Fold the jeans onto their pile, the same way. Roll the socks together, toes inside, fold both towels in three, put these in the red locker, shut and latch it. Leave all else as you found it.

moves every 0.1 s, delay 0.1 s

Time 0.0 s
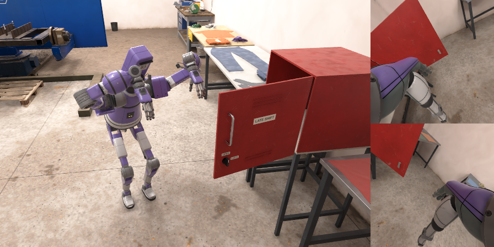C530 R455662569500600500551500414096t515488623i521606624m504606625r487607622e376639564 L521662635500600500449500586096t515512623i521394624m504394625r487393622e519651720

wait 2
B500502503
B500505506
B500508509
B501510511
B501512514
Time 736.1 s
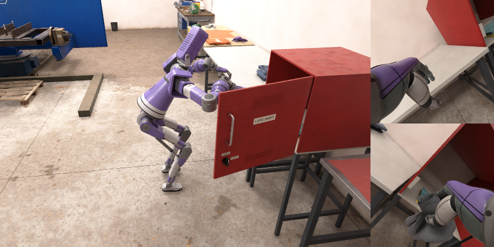C530 R614698686539591488592463514014t516531624i521561625m503560626r487557622e542672619 L592701797534594500406534499047t515484624i521422625m504422625r488422622e509698849

B492483500
B493485500
B495488500
B495490500
B496492500
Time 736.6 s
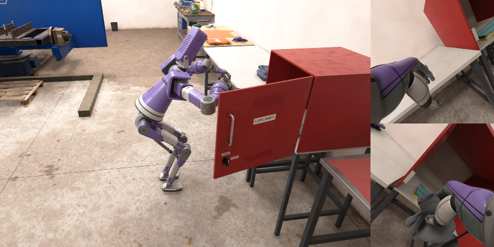C530 R612698678539591488592463514014t516531624i521561625m503560626r487557622e540672611 L590701789534594500406534499047t515484624i521422625m504422625r488422622e507698841

B497494500
B499496500
B501498500
B506499500
B515499500
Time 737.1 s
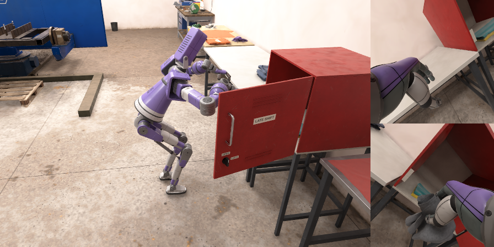C530 R612698676539591488592463514014t516531624i521561625m503560626r487557622e540672609 L590700787534594500406534499047t515484624i521422625m504422625r488422622e507698839

B526497500
B536496500
B544495500
B551494500
B557494500
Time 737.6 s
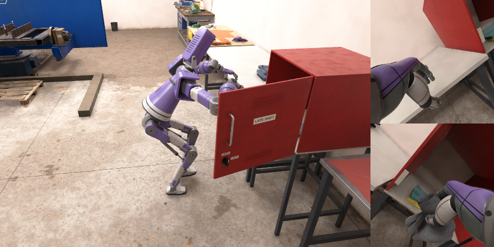C530 R632698677539591488592463514014t516531624i521561625m503560626r487557622e560672610 L609701788534594500406534499047t515484624i521422625m504422625r488422622e527698840

B563493500
B566493501
B568492501
B568492500
B567492500
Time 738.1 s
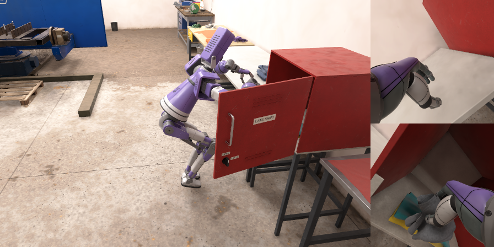C530 R668698679539591488592463514014t516531624i521561625m503560626r487557622e596672612 L646701789534594500406534499047t515484624i521422625m504422625r488422622e563698841

B565493500
B564493500
B558494500
B552494500
B544495500
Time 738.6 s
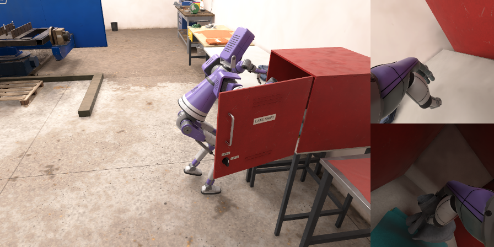C530 R701698680539591488592463514014t516531624i521561625m503560626r487557622e629672613 L679701791534594500406534499047t515484624i521422625m504422625r488422622e596698843

B535496500
B527497500
B517498500
B507499500
hold
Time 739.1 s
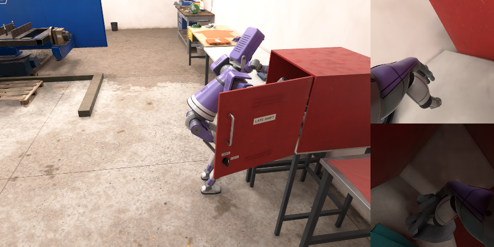C530 R714698681539592488592463514014t516531624i521561625m503560626r487557622e641672614 L691701791534594500406534499047t515484624i521422625m504422625r488422622e608698843

hold
hold
hold
hold
hold
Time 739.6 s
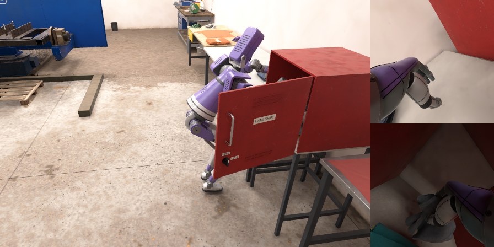C530 R713698681539591488592463514014t516531624i521561625m503560626r487557622e641672614 L691701791534594500406534499047t515484624i521422625m504422625r488422622e608698843

hold
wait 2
R508500501
R516501503500500499500
R524503504499500499500
R528505505499500498500
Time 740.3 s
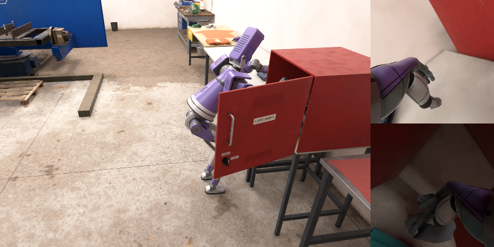C530 R719699682539591488592462514014t516531624i521561625m503560626r487557622e645673616 L691701791534594500406534499047t515484624i521422625m504422625r488422622e608698843

R529506505499501498500
R529507504499501498500
R529508504499500498500
R528509504499500498500e513503512
R527510505
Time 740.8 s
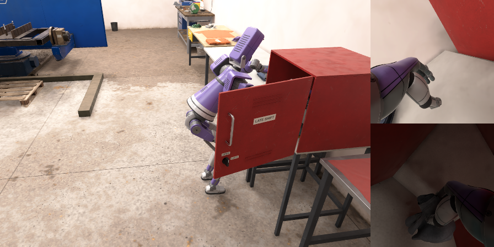C530 R735703684541590486591461514014t516531624i521561625m503560626r487557622e653676623 L691701791534594500406534499047t515484624i521422625m504422625r488422622e608698843

R527510505499501498500
R526513505
R525514504499500499500
R525516504499500499500
R523517504499501499500
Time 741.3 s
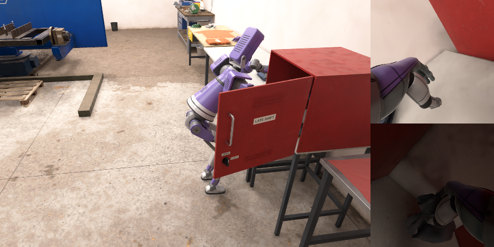C530 R749710686542589484590460514014t516531624i521561625m503560626r487557622e659680631 L691701791534594500406534499047t515484624i521422625m504422625r488422622e608698843

R519515503499501499500
R513511502e506502509
R505509501499500500500
R498507500
R494509499499500501500
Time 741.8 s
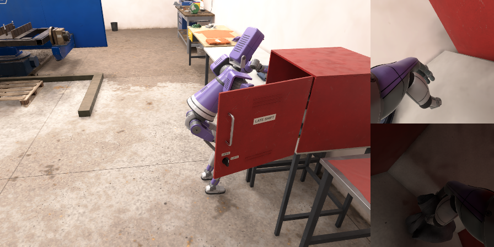C530 R754716687542589482590460514014t516531624i521561625m503560626r487557622e662681635 L691701791534594500406534499047t515484624i521422625m504422625r488422622e608698843

R492510499499500502500
R491510499499500502500
R491510499499501502500
R491510498499501502500
R491510498499500503500
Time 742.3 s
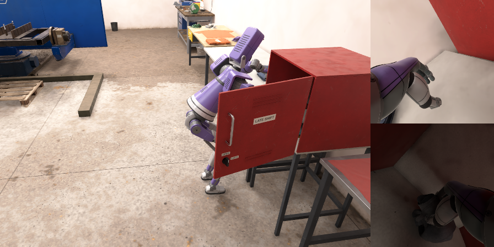C530 R750721686539590480592463514014t516531624i521561625m503560626r487557622e661683633 L691701791534594500406534499047t515484624i521422625m504422625r488422622e608698843

R491509498499500504500
R491508499499500505500
R490508499498500505500
R490508499498500505500
R489508498499500506500
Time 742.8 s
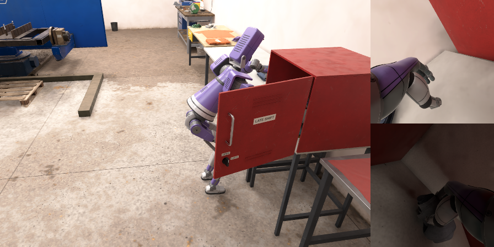C530 R744726686531592478595472515014t516531624i521560625m503560626r487557622e660684632 L691701791534594500406534499047t515484624i521422625m504422625r488422622e608698843

R489507498499500506500
R489507498499501505500
R490507499498501505500
R492506499499500505500
R494504499
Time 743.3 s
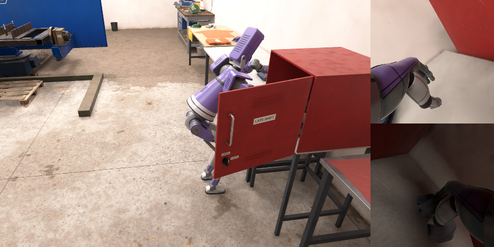C530 R738730685522594476597481515014t516531624i520560625m503560625r487557622e659684632 L691701791534594500406534499047t515484624i521422625m504422625r488422622e608698843

R496502499500500501500t500512497
hold
R500500500500500501500
Re501496500
hold
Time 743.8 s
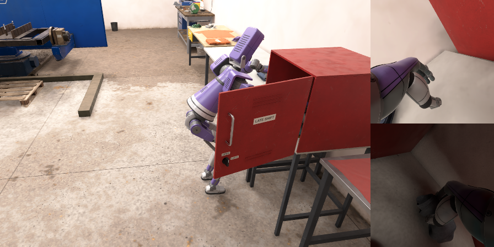C530 R737730684521595475597483515014t516531624i520560625m503560625r487556622e659683631 L691701791534594500406534499047t515484624i521422625m504422625r488422622e608698843

hold
R500501500
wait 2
R500501500499500502500
R500502500499500504500
R500504500499500507500
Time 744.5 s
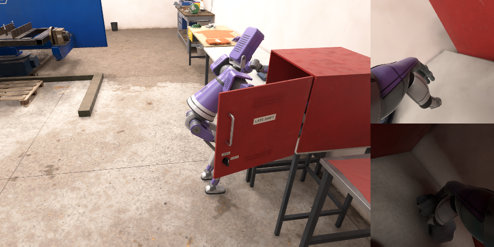C530 R737731684518595475598485515014t516531624i520560625m503560625r487556622e660683632 L691701791534594500406534499047t515484624i521422625m504422625r488422622e608698843

R500504500499500508500r501498500
R500504500499500508500m501495499
R501504500498500509500
R501504500498500509500
R501504500499500509500r500498499
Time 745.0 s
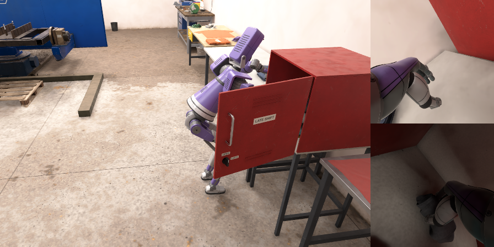C530 R737732685504596472599501516014t517531625i520560625m504559625r487556622e663681636 L691701791534594500406534499047t515484624i521422625m504422625r488422622e608698843

R501504499499501509500
R501504500499501509500
R502505500498500510500
R503505500498500510500r500498500
R504505500499500509500t499513496
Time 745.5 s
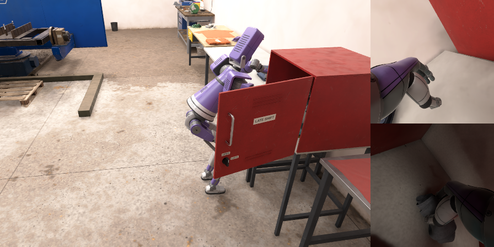C530 R738732685488595470597517515013t517530625i520558624m504557625r487555622e667680642 L691701791534594500406534499047t515484624i521422625m504422625r488422622e608698843

R504505500499500509500i500495499
R505505500499500509500
R505505500499500509500
R504504500499500508500
R503504500499500505500
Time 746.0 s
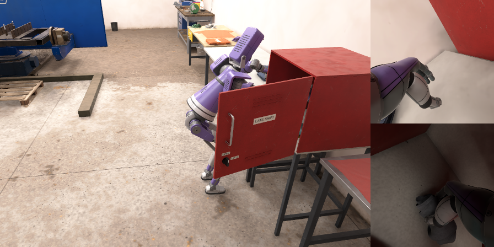C530 R740732685474591468594532515012t517529625i520557624m504556624r487554622e671679650 L691701791534594500406534499047t515484624i521422625m504422625r488422622e608698843

R502504499499500503500
hold
hold
R501503499500500499500
R502502499t499511497i500499499m500501500r500502500
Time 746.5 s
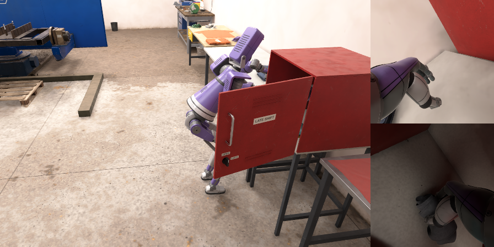C530 R740732685472590467593534515012t517529625i520557624m504556624r487554622e672679652 L691701791534594500406534499047t515484624i521422625m504422625r488422622e608698843

R502502498500500499500t499504499i501505501m500506501r500508500e500496498
R502501499t498502500i501506501m500506501r500509500e500496499
R501501499501500499500t498496500i501510501m500511501r501512499
R501501499t498500500i500507501m500506501r500505500
R502501499500501499500t498495499i500512501m500511501r500507500
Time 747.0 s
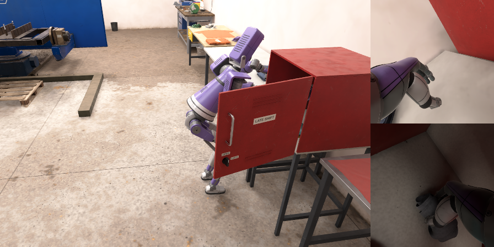C530 R741732685474591468593532515023t515526625i521564625m504565624r488567621e671677651 L691701791534594500406534499047t515484624i521422625m504422625r488422622e608698843

R502501500500501499500t499499499i500508501m500507501r500501500
R501501500500500499500t499493499i500513500m500512501r500506500
R501501499t500498500i501510501m500507501r500503500
R502501499500500499500t500494500i501515500m500511500r500507500
R502501500500500498500t501497500m500508500r500504500
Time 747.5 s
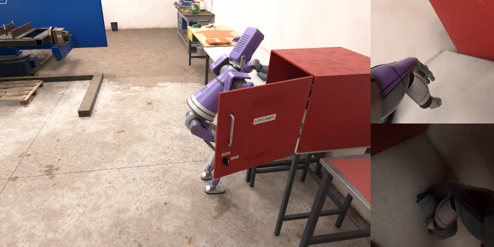C530 R741731685475591468594531515040t514521624i521574625m504577625r487573622e671677651 L691701791534594500406534499047t515484624i521422625m504422625r488422622e608698843

R501501500t501494500i501514500m500510500r500506500
R501501499i501511500r500504500
R501501499501500499500t500494500i501511500m500506500r500506500
R501501500t500495500i501510500m500504500r500506500
R501500500t500495500i500508499m500504499r500506500
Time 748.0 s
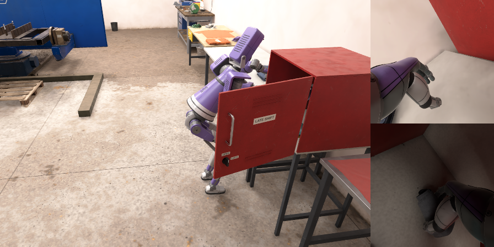C530 R742730685478592469595528515060t515513624i521588625m504588625r487582621e671677650 L691701791534594500406534499047t515484624i521422625m504422625r488422622e608698843

R502500500t500495500i500507499m500504499r500505500
R502500500500500499500t500496500i500505500m500503500r500504500
R501499500t500496500i500504500m500500501r500504500
R501499500500500499500t500496500m500498501r500503500
R501499500500500499500t500496500i500503500m500499500r500504500
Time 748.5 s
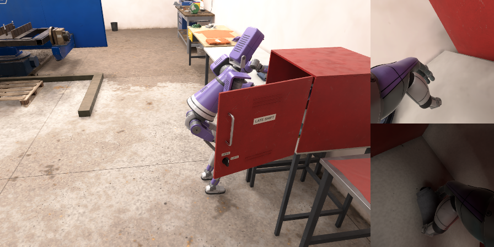C530 R743730685479593469595527515072t515506624i521595624m504590625r487588621e671677650 L691701791534594500406534499047t515484624i521422625m504422625r488422622e608698843

R501499500500500499500t500496500i500501501m500501500r500504500
R501499500500500499500t500497500i500497501m500502500
R501498500500500499500t500496500i500498500m500504500r500504500
R501498500500500499500i500498500
R502499500500500499500t500495500i500503500m500505500r500505500
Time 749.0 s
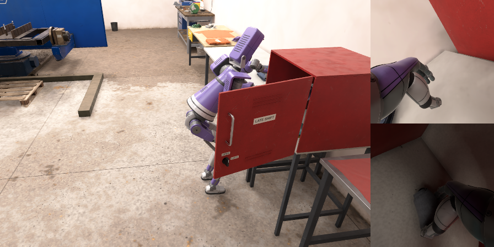C530 R743729685481593469596525515079t515500624i521594625m504594625r487594622e671677649 L691701791534594500406534499047t515484624i521422625m504422625r488422622e608698843

R502499500r500503500
R501499500500500499500
hold
hold
hold
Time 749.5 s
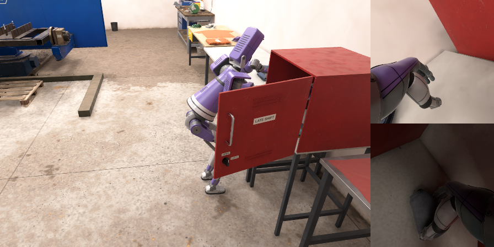C530 R744729685482593469596524515085t515497624i521597625m504597625r487597622e671677649 L691701791534594500406534499047t515484624i521422625m504422625r488422622e608698843

R500499500t500498500i500502500m500502500r500503500
R501498500
R502497501501500499500t500496500i500504500m500504500r500504500
R502497501t500498500i500501500m500502500r500501500
R501497500500500499500t500496499i500503500m500505500r500504500
R501497500500500499500t500498500i500502500m500502500r500502500
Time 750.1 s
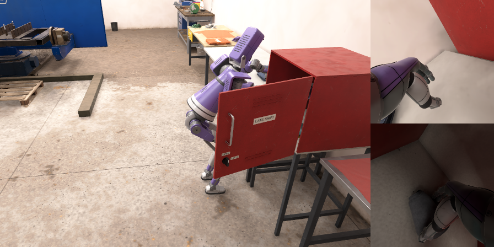C530 R745728686483594470596523515094t515492624i521602625m504602625r487602622e671676649 L691701791534594500406534499047t515484624i521422625m504422625r488422622e608698843

R501497501t500495499i500504499m500505500r500505500
R502496501501500499500
R501493500502500497500
R500488499503501496500
R499483499504501494500
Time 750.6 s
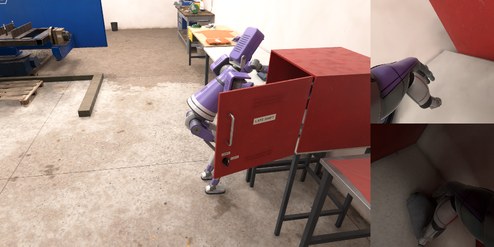C530 R745724686487595472597518515096t515487623i521606624m504606625r487607622e670676647 L691701791534594500406534499047t515484624i521422625m504422625r488422622e608698843

R500479500504501493500t500501500
R499479499505500493500
R498479499506500493500t500502501i500499501m500498500r500498500
R496480499506500493500
R495480499506500492500t500502501i500497501m500497500r500498500
